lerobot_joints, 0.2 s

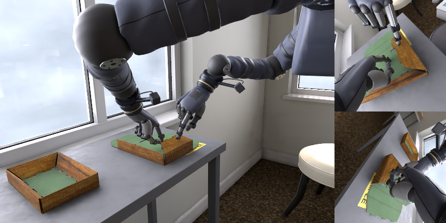R joints 42 31 -71 115 36 -64 -8, 433 -11 847, 31 -14 -94, 21 98 -8, 0, tips 33 78 95, 28 109 121, 5 40 64, -10 37 59, -22 38 55. L joints 71 35 -99 83 98 -48 -50, 511 115 802, 1 17 -99, 0 99 17, 0, tips 33 -78 95, 31 -111 121, 5 -40 64, -10 -37 59, -22 -38 54. Torso joints 724. Camera 18 675 1115, 57 -78 -25, -81 -58 -4
{"right_j1.pos": 42.2, "right_j2.pos": 31.3, "right_j3.pos": -71.4, "right_j4.pos": 115.5, "right_j5.pos": 35.5, "right_j6.pos": -63.9, "right_j7.pos": -8.3, "right_grip.pos": 0, "right_thumb_x.pos": 33.0, "right_thumb_y.pos": 78.2, "right_thumb_z.pos": 94.5, "right_index_x.pos": 27.9, "right_index_y.pos": 109.5, "right_index_z.pos": 121.1, "right_middle_x.pos": 5.2, "right_middle_y.pos": 40.5, "right_middle_z.pos": 63.8, "right_ring_x.pos": -9.7, "right_ring_y.pos": 37.5, "right_ring_z.pos": 58.6, "right_little_x.pos": -22.1, "right_little_y.pos": 37.5, "right_little_z.pos": 54.7, "left_j1.pos": 70.7, "left_j2.pos": 35.1, "left_j3.pos": -99.1, "left_j4.pos": 83.0, "left_j5.pos": 97.8, "left_j6.pos": -48.3, "left_j7.pos": -49.9, "left_grip.pos": 0, "left_thumb_x.pos": 32.7, "left_thumb_y.pos": -78.3, "left_thumb_z.pos": 94.5, "left_index_x.pos": 30.9, "left_index_y.pos": -111.1, "left_index_z.pos": 121.2, "left_middle_x.pos": 5.3, "left_middle_y.pos": -40.1, "left_middle_z.pos": 64.2, "left_ring_x.pos": -9.9, "left_ring_y.pos": -37.2, "left_ring_z.pos": 58.6, "left_little_x.pos": -22.2, "left_little_y.pos": -37.6, "left_little_z.pos": 54.4, "t1.pos": 723.9}

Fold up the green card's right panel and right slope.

{"right_j1.pos": 42.8, "right_j2.pos": 32.5, "right_j3.pos": -69.7, "right_j4.pos": 110.5, "right_j5.pos": 45.6, "right_j6.pos": -58.3, "right_j7.pos": -13.2, "right_grip.pos": 0, "right_thumb_x.pos": 33.1, "right_thumb_y.pos": 78.3, "right_thumb_z.pos": 94.3, "right_index_x.pos": 28.2, "right_index_y.pos": 108.5, "right_index_z.pos": 121.8, "right_middle_x.pos": 5.2, "right_middle_y.pos": 40.1, "right_middle_z.pos": 64.4, "right_ring_x.pos": -10.0, "right_ring_y.pos": 38.1, "right_ring_z.pos": 58.4, "right_little_x.pos": -21.9, "right_little_y.pos": 37.2, "right_little_z.pos": 55.0, "left_j1.pos": 70.9, "left_j2.pos": 33.2, "left_j3.pos": -101.6, "left_j4.pos": 81.5, "left_j5.pos": 94.7, "left_j6.pos": -49.4, "left_j7.pos": -47.6, "left_grip.pos": 0, "left_thumb_x.pos": 32.8, "left_thumb_y.pos": -77.4, "left_thumb_z.pos": 94.3, "left_index_x.pos": 30.6, "left_index_y.pos": -93.0, "left_index_z.pos": 126.2, "left_middle_x.pos": 5.3, "left_middle_y.pos": -40.3, "left_middle_z.pos": 64.4, "left_ring_x.pos": -10.0, "left_ring_y.pos": -37.5, "left_ring_z.pos": 58.3, "left_little_x.pos": -21.8, "left_little_y.pos": -37.8, "left_little_z.pos": 55.0, "t1.pos": 722.9}
